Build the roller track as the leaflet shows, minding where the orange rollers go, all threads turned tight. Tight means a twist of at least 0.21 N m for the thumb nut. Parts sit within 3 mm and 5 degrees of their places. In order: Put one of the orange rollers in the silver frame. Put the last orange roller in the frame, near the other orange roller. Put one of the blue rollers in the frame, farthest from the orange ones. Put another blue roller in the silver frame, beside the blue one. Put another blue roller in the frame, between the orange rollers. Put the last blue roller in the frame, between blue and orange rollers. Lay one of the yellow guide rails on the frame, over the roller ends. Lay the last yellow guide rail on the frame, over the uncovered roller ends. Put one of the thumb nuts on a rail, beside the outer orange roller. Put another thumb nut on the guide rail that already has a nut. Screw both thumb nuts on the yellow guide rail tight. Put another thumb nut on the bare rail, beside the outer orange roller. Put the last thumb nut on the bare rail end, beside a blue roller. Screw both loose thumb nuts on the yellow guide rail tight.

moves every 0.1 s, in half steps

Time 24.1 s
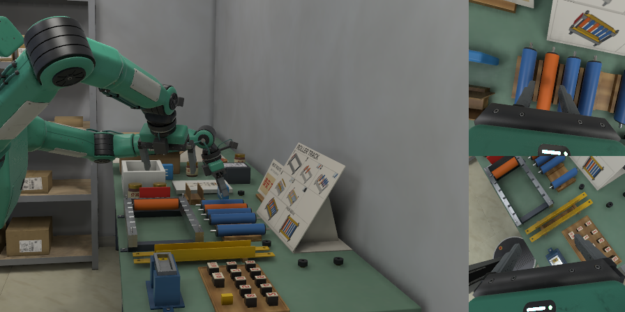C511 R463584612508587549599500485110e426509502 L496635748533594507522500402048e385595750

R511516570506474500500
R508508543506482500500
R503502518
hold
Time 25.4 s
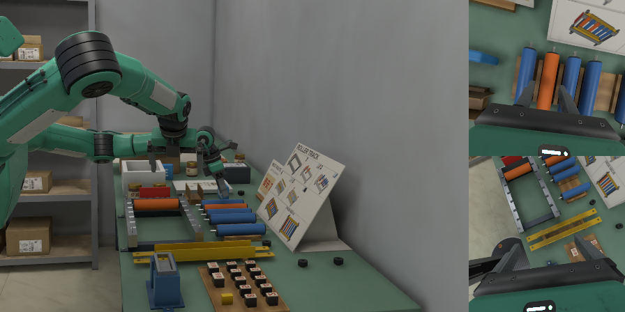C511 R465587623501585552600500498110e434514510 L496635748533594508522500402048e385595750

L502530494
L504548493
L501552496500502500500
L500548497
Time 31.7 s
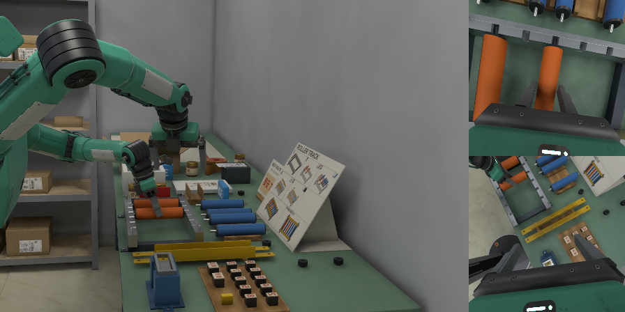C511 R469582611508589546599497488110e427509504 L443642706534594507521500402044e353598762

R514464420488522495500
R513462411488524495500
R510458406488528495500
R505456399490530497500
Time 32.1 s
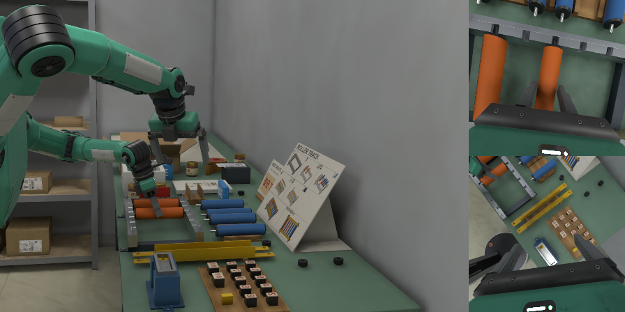C511 R472574593518591536595492471110e416504494 L443642706534594507521500402044e353598762

R499454394490532497500
R494454390491534498500
R488454387493536499500
R483458388494536498500
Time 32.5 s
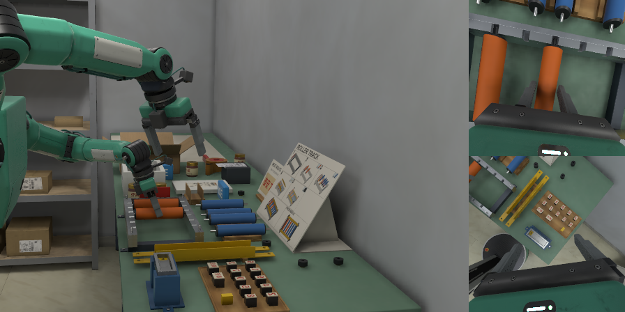C511 R471565571527593526586489450110e400503483 L443642706534594507521500402044e353598762

R476462390496536499500e422506449
R470466393497536500500
R465470399499536502500
R463476405500536500500
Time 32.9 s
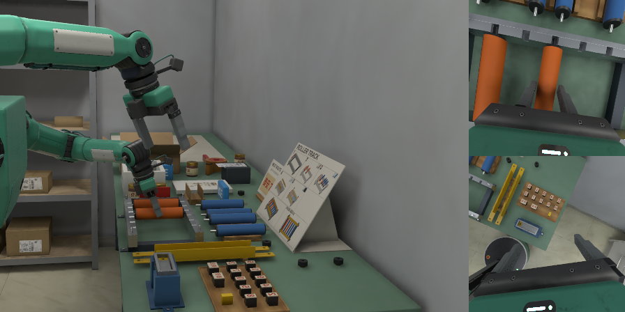C511 R466558550533593517570488430110e384507471 L442642706534594507521500402044e353598762

R461482411502534501500
R458488420503532503500
R457494427503530503500
R458498438505528504500
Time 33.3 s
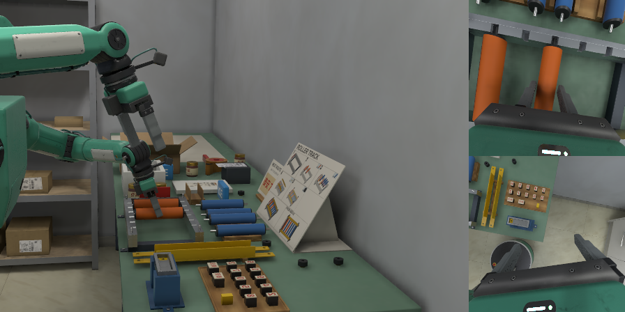C511 R459556534535593512554490417110e372517461 L443642706534594507521500402044e353598762

R460500445505526504500
R462502452505524504500
R466506460505522504500
R468508467503520503500e482542482
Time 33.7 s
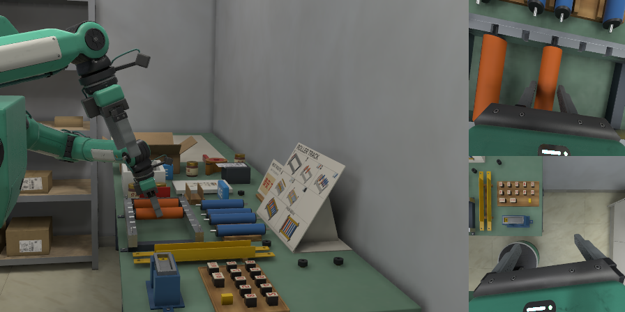C511 R450557523535593509537495407110e365527455 L443642706534594507521500402044e353598762

R471508472503518503500e489542482
R474508478503514503500e495540485
R479506482503512503500e496532489
R480506486503510503500e499530492 L497500500
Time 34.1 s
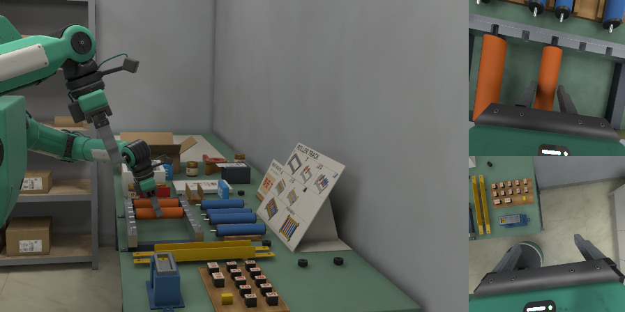C511 R446559518534594508527498404110e363536452 L443642706534594507521500402044e353598762

R484506491502508501500e501524493
R487504494502506501500e502520494
R490504494502506501500e503514497
R491502495e504512498
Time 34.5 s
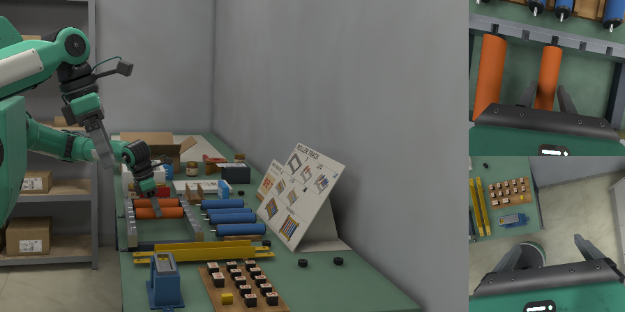C511 R443560516534594508522500402110e363541450 L443642706534594507521500402044e353598762

R494500498500502500500e504506498
Re506504500
hold
R497500500
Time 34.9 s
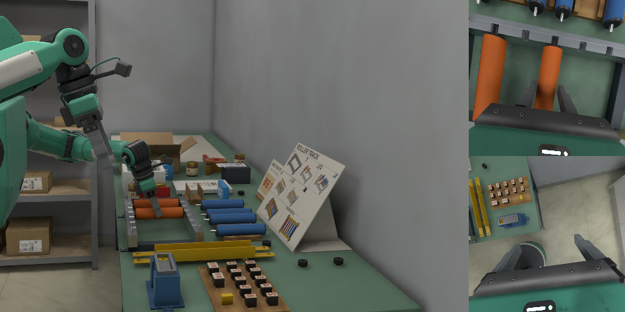C511 R443560516534594508521500402110e363542450 L442642706534594507521500402044e353598762

hold
hold
R499500510500496500500 L497488500
R502504525500492500500 L497474500
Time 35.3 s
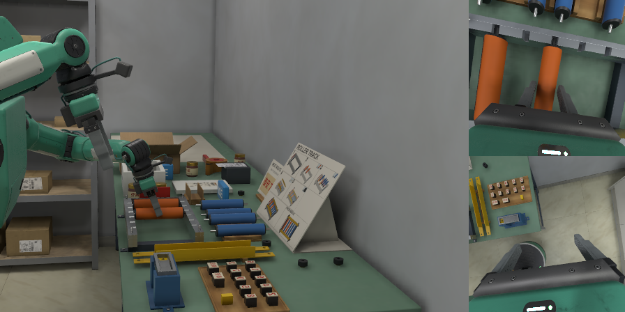C511 R443560517534594508523500403110e364542450 L442641706534594507521500402044e353598762

R510512553500482497500 L502446501
R516520580501472496500 L507422501500500500504
R520524599502464494500 L532418506
R523526609502460494500 L563434512e561486487
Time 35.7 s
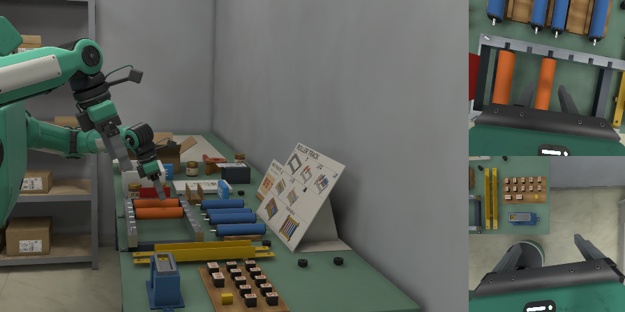C511 R447565534534593515542500409110e371534453 L447627707534594508521500402048e357595762

R523526615504458495500 L591460520499500502500
R523528615504458495500 L604484523
R522526613505460494500 L608498521
R519526613507460495500 L609498520
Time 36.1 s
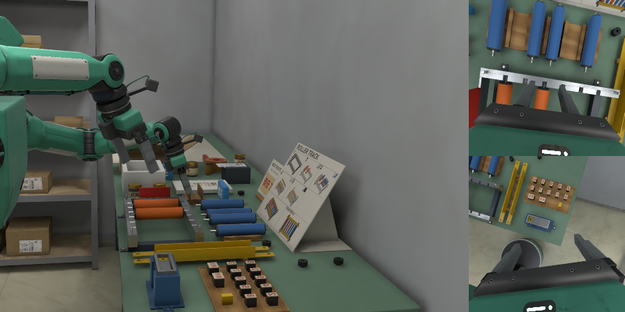C511 R452571557530592526566500425110e382517464 L469623711532594507521500402048e373595757

R519524613507458495500 L608498521500498497500
R520526612507458495500 L610498523
R520526612507460495500 L610502523
R520526612508460497500 L605506522
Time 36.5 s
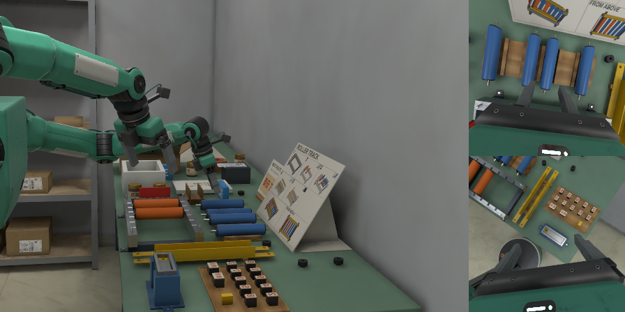C511 R456576577524590536583500444110e398507478 L489623715532594507522499402048e388594748

R520526612508460497500 L582526518
R518524611508460497500e598506573 L556548511
R518524611507458495500 L526554507
R518526611508460497500 L509544502
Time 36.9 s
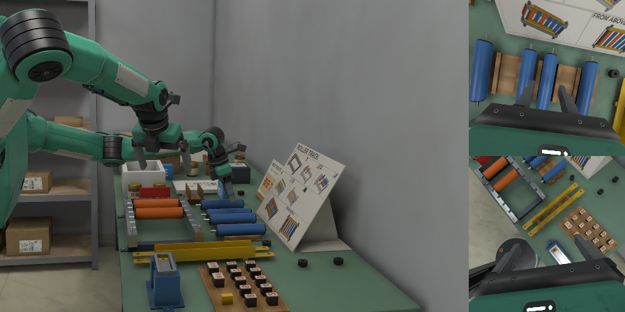C511 R461582603513588546596500473110e417506493 L502632718533594507522500402048e396596741

R517524607507462498500 L499524502
R516522598507464498500
R512516576506472500500
R508510549506480500500
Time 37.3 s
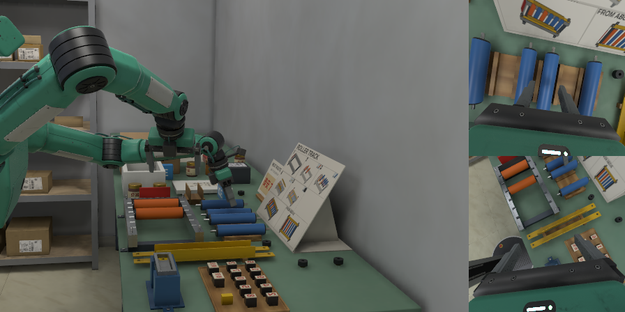C511 R464587621501586551600501496110e432512508 L503635718533594507522500402048e395597741

R503502524
hold
hold
hold
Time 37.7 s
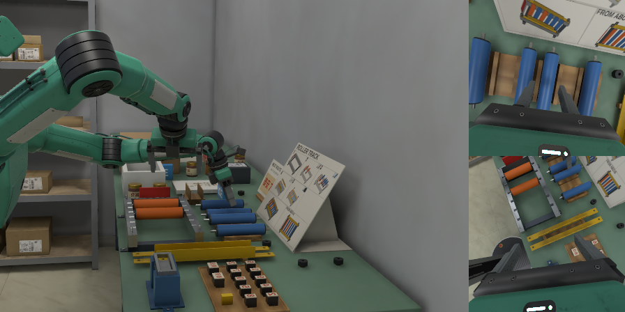C511 R464587623500585552600501498110e435513510 L502635718533594507522500402048e395597741

R498500499
hold
L498498499
L498498499
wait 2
L500514497
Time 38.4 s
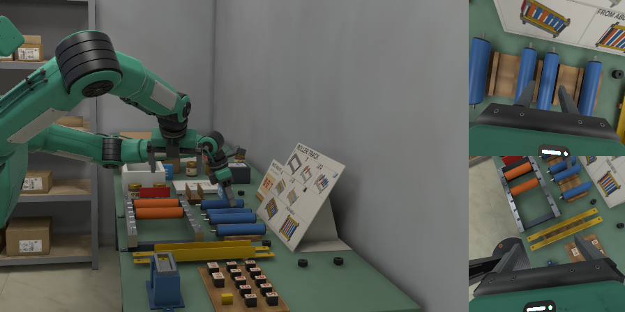C511 R464587623500585552600501498110e435513510 L502635718533594507522500402048e395597741

L501530496
R497500500 L501546493
L501552496
L498550496
